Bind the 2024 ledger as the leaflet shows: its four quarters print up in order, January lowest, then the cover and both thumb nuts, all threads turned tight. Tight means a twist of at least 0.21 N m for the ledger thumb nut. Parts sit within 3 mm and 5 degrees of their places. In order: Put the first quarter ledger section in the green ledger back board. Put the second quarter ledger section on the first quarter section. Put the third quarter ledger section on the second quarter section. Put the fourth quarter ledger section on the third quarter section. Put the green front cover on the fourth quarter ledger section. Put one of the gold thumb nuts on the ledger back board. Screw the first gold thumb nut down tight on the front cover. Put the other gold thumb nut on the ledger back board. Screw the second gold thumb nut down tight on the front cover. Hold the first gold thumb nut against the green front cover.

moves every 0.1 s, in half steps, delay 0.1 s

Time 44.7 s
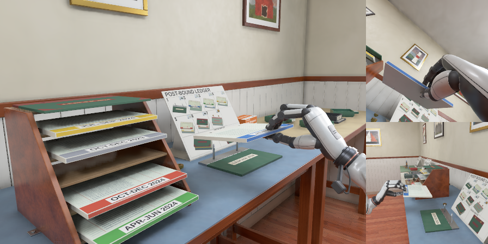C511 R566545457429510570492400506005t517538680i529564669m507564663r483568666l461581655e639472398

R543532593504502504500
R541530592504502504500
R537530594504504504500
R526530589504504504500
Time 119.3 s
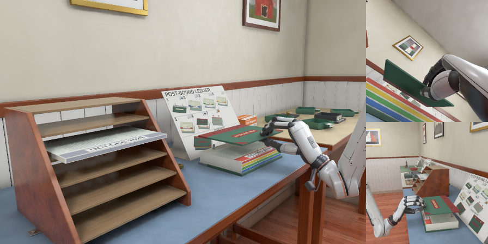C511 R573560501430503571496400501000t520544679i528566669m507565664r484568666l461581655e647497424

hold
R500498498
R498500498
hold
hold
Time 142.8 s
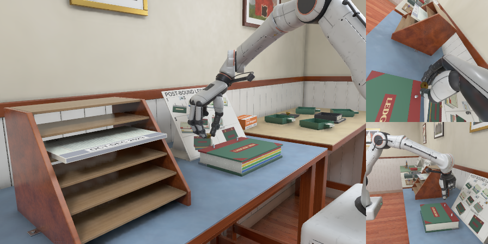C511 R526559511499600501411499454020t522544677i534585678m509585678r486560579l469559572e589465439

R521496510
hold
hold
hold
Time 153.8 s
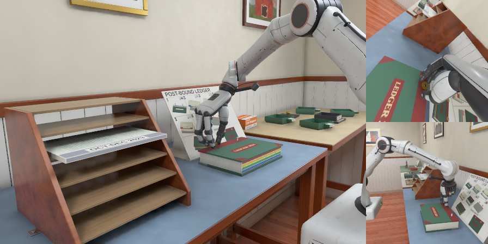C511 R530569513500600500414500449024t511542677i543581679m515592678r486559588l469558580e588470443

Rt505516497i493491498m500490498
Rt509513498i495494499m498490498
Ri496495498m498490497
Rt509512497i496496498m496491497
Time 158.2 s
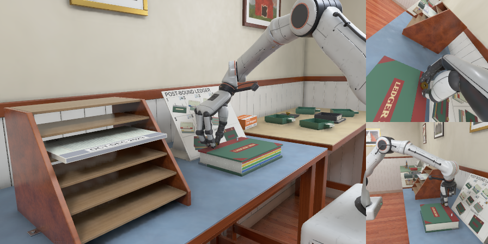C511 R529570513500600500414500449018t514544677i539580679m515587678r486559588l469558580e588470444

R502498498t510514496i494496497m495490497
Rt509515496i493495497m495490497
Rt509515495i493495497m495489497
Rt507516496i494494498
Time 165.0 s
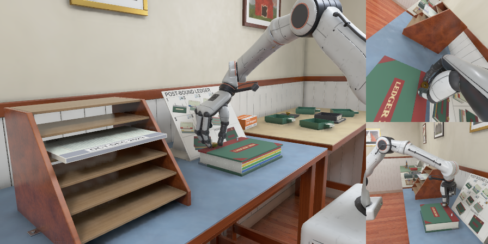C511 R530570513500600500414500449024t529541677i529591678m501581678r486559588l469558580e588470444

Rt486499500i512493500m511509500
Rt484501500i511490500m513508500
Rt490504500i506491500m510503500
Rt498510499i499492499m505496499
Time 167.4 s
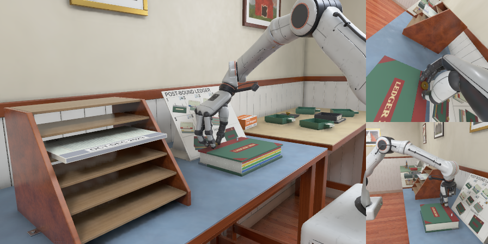C511 R530570513500600500414500449025t512541677i543582679m514592678r486559588l469558580e588470444

Rt506516497i493491497m499490498
Rt508513498i495494499m498490498
Rt509512498i495495499
Rt509512497i495495498m497491497
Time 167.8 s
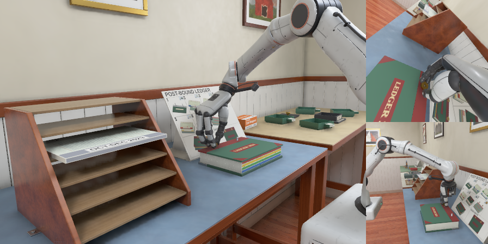C511 R530570513500600500414500449018t514545677i539580679m515587678r486559588l469558580e588470444

Rt510513496i494496497m495490497
Rt510514496i494496497m494490497
Rt510515496i493496497m494489497
Rt508515496i493495497m495489497
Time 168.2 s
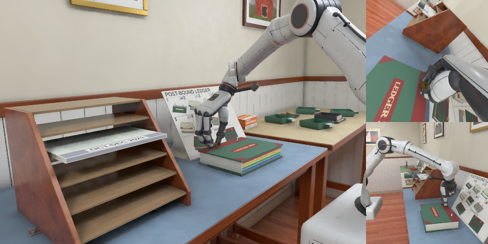C511 R530570514500600500414500449019t522544677i534585679m509584677r486559588l469558580e588470444

Rt507516496i494494498m496489498
Rt505516496i495493498m498490498
Rt502500500i498501500m497499501
Rt502496500i500503499m496502500
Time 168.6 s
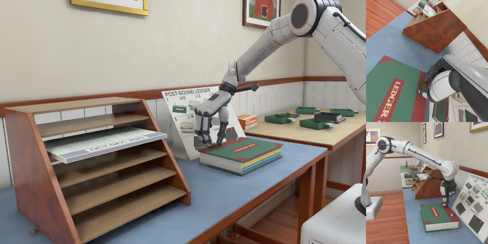C511 R530570514500600500414500449018t528545677i527588679m505579678r486559588l469558580e588470444

Rt501495500i502504499m496503500
Rt497496500i505501500m499505500
Rt490497500i509497500m506508500
Rt485500500i512492500m511509500
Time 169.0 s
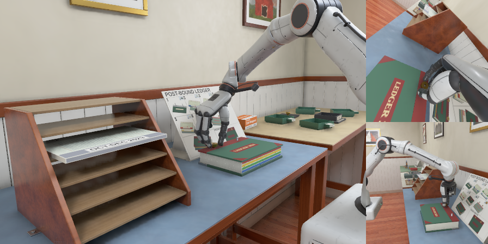C511 R530570513500600500414500449026t527540677i531591678m501583678r486559588l469558580e588470444

Rt485502500i511491500m513508500
Rt492505500i505492500m508502500
Rt500511499i498492499m504495499
Rt505516497i494491498m500490498
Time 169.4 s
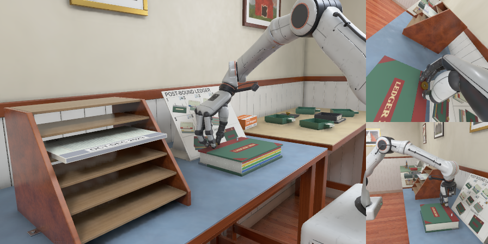C511 R530570513500600500414500449022t511542677i543581679m515591678r486559588l469558580e588470444

Rt508514497i494493498m499489497
Rt508512497i495494498
Rt509512497i495495498m497491497
Rt509513497i495496498m495491497
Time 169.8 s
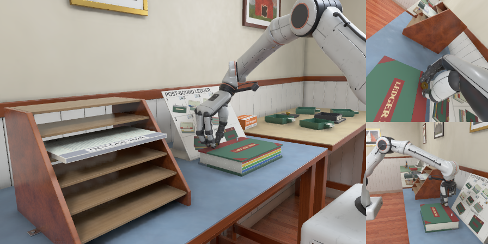C511 R530570513500600500414500449017t514545677i539580679m516587678r486559588l469558580e588470444

Rt510513496i494496497m494490497
Rt510514496i493496497m494489497
Rt510515496i493495497m495489497
Rt509516496i493494498m496489498
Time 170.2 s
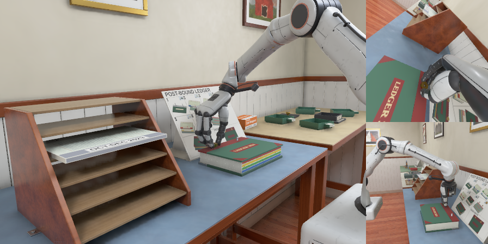C511 R530570514500600500414500449020t521544677i533585679m509584677r486559588l469558580e588470444

Rm497490498
Rt503501500i497500500m497498501
Rt502498500i499502499m496501500
Rt502496500i501504499m495503500
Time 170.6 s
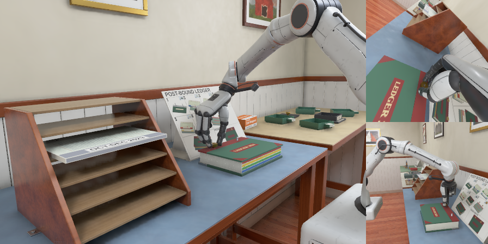C511 R530570514500600500414500449019t528544677i528588679m504580678r486559588l469558580e588470444

Rt500496499i503502499m498504499
Rt493496500i507499500m503507500
R500500498t487498500i511494500m510509500
Rt484501500i512491500m513508500
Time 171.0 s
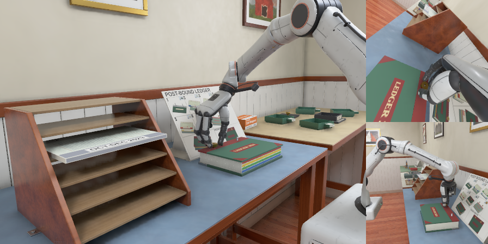C511 R530570513500600500414500449028t525539677i533590678m503586678r486559588l469558580e588470444

Rt489504500i508491500m510504500
Rt496509499i501492499m505498499
Rt503514498i495491498m501492498
Rt505516497i493491498m500490498
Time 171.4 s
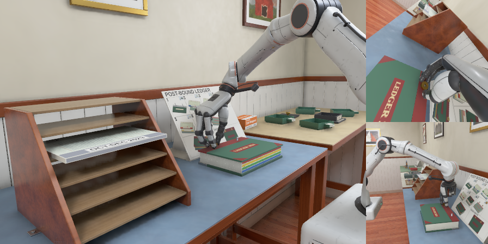C511 R530570513500600500414500449017t512545677i541579678m515589677r486559588l469558580e588470444

Rt508513498i495495499m499490498
Rt509512498m498491498
Rt509513497i495496498m496491497
Rt510513496i494497497m495491497
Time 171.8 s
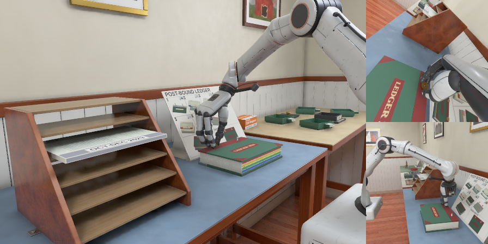C511 R530570513500600500414500449017t514545677i539579679m516587678r486559588l469558580e588470444

Rt510514496i493497497m494490497
Rt510514495i493496497m494489497
Rt509515496i493495498m495489498
Rt508516496i494494498m496489498
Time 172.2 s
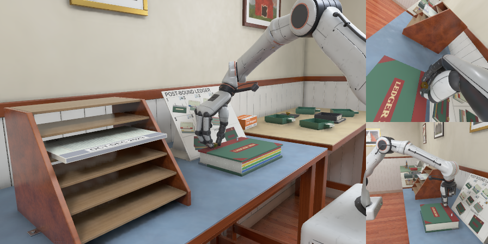C511 R530570513500600500414500449020t522543677i532586678m508583678r486559588l469558580e588470444

hold
R502498498t503500500i499501500m497500500
Rt502496499i501504499m495503500
Ri502503499m496504500
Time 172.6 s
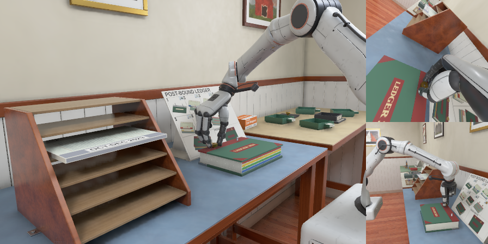C511 R530570514500600500414500449019t528543677i528589679m504579678r486559588l469558580e588470444

Rt496496499i505501499m500506500
Rt489498500i510496500m507508500
Rt484500500i512492500m512509500
Rt486502500i510491500m512507500
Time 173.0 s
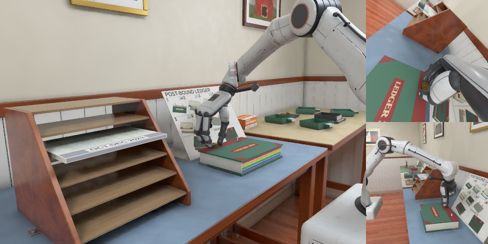C511 R530570513500600500414500449028t521539676i536589678m505587678r486559588l469558580e588470444

Rt493506500i503492500m508501500
Rt501512499i497491499m503494499
Rt505516498i494490498m500490498
Rt508513498i495494498m498490497
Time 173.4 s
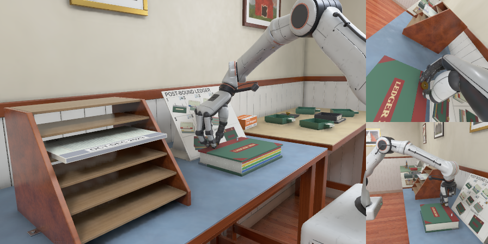C511 R530570513500600500414500449017t512546676i541579678m516589678r486559588l469558580e588470444

Rt509512498i495495498m498491497
Ri495496498m497491497
Rt509512497i495496498m495490497
Rt510513496i494496497m494490497
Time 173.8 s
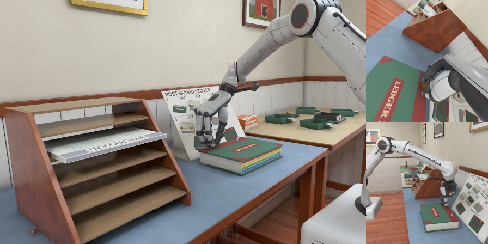C511 R530570513500600500414500449018t515545677i538581679m515587678r486559588l469558580e588470444

Rt510514496i493496497m494489497
Rt510515496i493495498m495489498
Rt508515496i493494498m496489498
Rt507516496m497489498
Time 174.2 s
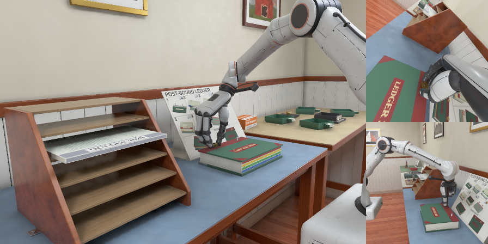C511 R530570514500600500414500449019t524544677i531587679m507582678r486559588l469558580e588470444

Rt503501500i497500500m497498500
Rt503498500i500503500m496502500
Rt502496499i501504499m496504500
Rt499496499i504502499m498505500
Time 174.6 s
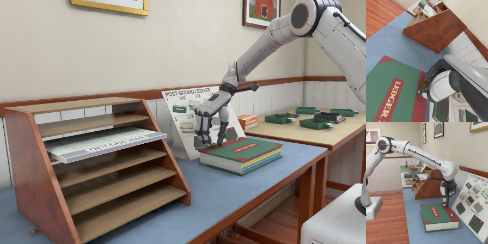C511 R530570513500600500414500449023t529542677i528590679m501581678r486559588l469558580e588470444

Rt492497500i508498500m504507500
Rt486499500i512493500m510509500
Rt484502500i511490500m513508500
Rt490504500i506491500m510503500
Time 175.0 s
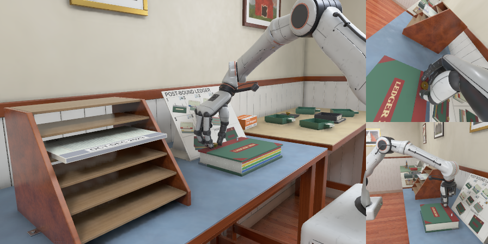C511 R530570513500600500414500449028t518539677i539587679m508589678r486559588l469558580e588470444

Rt498510499i499492499m505496499
Rt504515498i495491498m501491498
Rt506516497i494491497m499490497
Rt508512498i495494498m498490497
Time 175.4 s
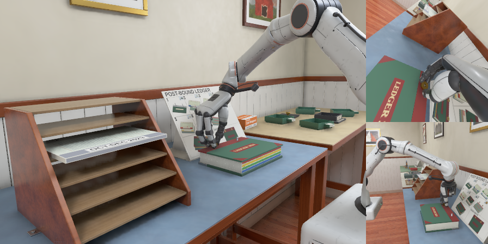C511 R530570513500600500414500449017t512546677i540579678m516588678r486559588l469558580e588470444

Rt509512497i495495498m497490497
Rt510512497i495496498m496490497
Rt510513496i494496497m494490497
Rt510514496i493496497m494490497
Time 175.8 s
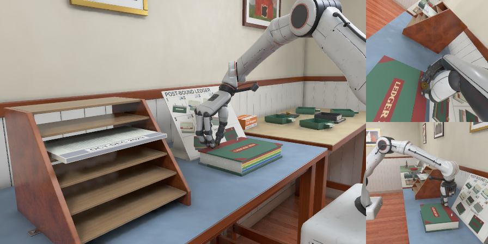C511 R529570514500600500414500449018t517544677i538582679m514586678r486559588l469558580e588470444

Rt509515496i493496497m494489497
Rt508515496i493494498m495489498
Rt507516496i494493498m497489498
hold
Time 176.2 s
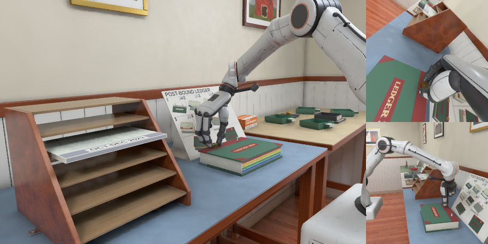C511 R530570514500600500414500449019t525544677i530587679m506581678r486559588l469558580e588470444

Rt502499500i499501499m497500500
Rt501496500i501504499m495503500
Rt500495500i503503500m496504500
Rt495496500i507500500m501506500
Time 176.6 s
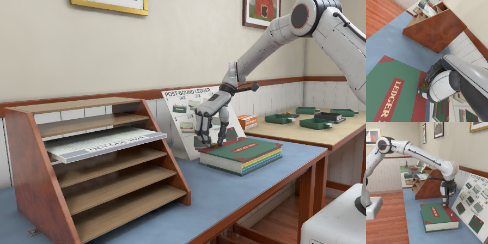C511 R530570513500600500414500449024t529541677i528591678m501582678r486559588l469558580e588470444

Rt488498500i511495500m508508500
Rt484501500i512491500m513509500
Rt487503500i508491500m511506500
Rt495507499i502492499m507499499
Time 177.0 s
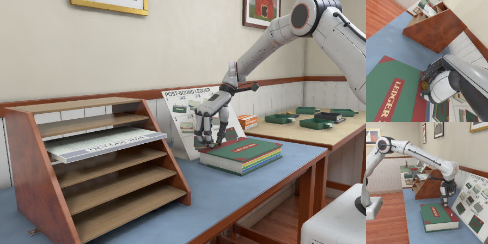C511 R530570513500600500414500449027t515540677i541585679m511591678r486559588l469558580e588470444

Rt502513498i496491498m502493498
Rt506516497i494491498m499490498
Rt508513498i495494499m498490498
Rt509512497i495495498
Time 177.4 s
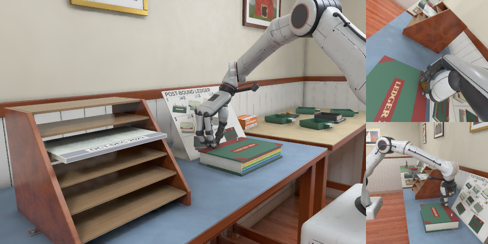C511 R530570513500600500414500449017t513545677i540579679m515588678r486559588l469558580e588470444

Rt509512497i495496498m497491497
Rt510513497i494496498m495490497
Rt510514496i493496497m494490497
Rt510514496i493495497m494489497
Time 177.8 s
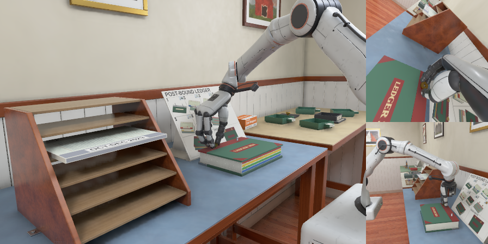C511 R529570514500600500414500449019t518544677i537583679m512586678r486559588l469558580e588471444

Rt509515496i493495497m495489497
Ri494494497m496489497
Rt505516495i495493497
Rt502500499i498501499m498499500
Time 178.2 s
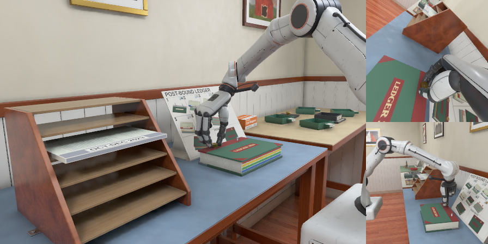C511 R530570514500600500414500449018t527544677i529587679m505580677r486559588l469558580e588471444

Rt502497500i500503500m496502501
Rt501495500i502503500m496503501
Rt497496500i505501500m499505500
Rt490497500i509497500m506508500
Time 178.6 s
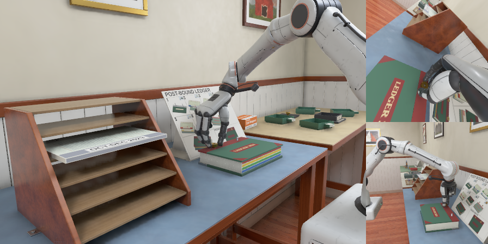C511 R530570513500600500414500449024t529541677i529591679m501581678r486559588l469558580e588470444

R500500498t485500500i512493500m511509500
Rt485502500i511491500m512508500
Rt492505499i505492499m508502499
Rt499511499i498492499m504495499
